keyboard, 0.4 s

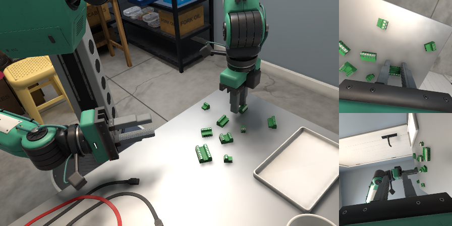R -89 360 391, 98 -1 17, 1 100 1, 29. L 130 451 540, 0 100 1, 68 0 74, 24. Camera 473, -8 64 76, 99 12 0

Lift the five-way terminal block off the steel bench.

L> a33 r45 s32 e29 x24
